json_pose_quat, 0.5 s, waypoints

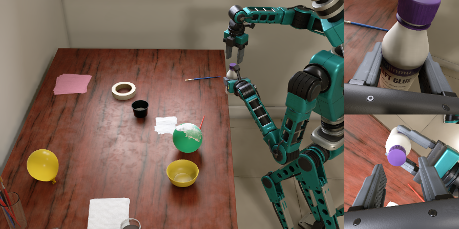R 480 100 967, 0 0 -100, -99 -10 0, 48. L 489 94 845, 80 -49 -35, -52 -86 0, 51. Camera -654 1471 2075, 58 -52 -63, -67 -74 -2
{"right": {"position": [0.480, 0.100, 0.967], "rotation": [0.000, -0.743, 0.670, -0.001], "gripper": 0.048}, "left": {"position": [0.489, 0.094, 0.845], "rotation": [0.155, 0.790, -0.220, 0.551], "gripper": 0.051}}

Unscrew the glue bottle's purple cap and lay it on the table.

{"right": {"position": [0.480, 0.100, 0.921]}, "left": {"position": [0.489, 0.094, 0.844], "gripper": 0.028}}
